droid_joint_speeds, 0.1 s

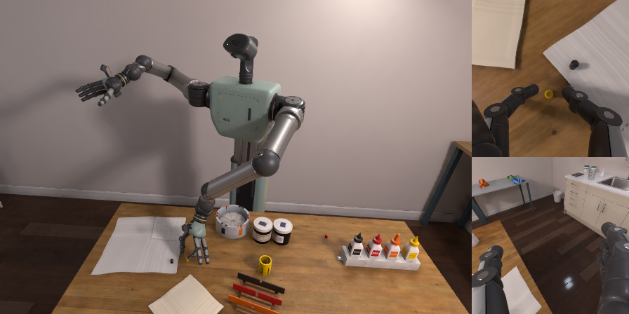R joints 87 126 -57 135 -47 -9 -154, 437 -559 608, 92 -22 -34, -22 -97 3, 126, tips 0 -75 145, 23 74 147, 0 74 147, -23 74 147. L joints 77 4 -127 86 -36 -43 -122, 559 -32 46, 57 -11 -82, -28 -96 -7, 30, tips 0 24 145, 23 -102 129, 0 -23 147, -23 -103 129. Torso joints 830. Base. Camera 1278 462 1007, -81 -33 -49, -40 92 5

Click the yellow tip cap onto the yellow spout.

[0.00, 0.00, 0.00, 0.00, 0.00, 0.00, 0.00, 0.00, 0.000, 0.000, 0.000, 0.000, 0.000, 0.000, 0.000, 0.000, 0.000, 0.000, 0.000, 0.000, 0.00, 0.02, -0.01, 0.03, 0.00, -0.02, 0.01, 0.76, 0.000, 0.000, 0.000, 0.000, 0.000, 0.000, 0.000, 0.000, 0.000, 0.000, 0.000, 0.000, 0.000, 0.000, 0.000, 0.00]
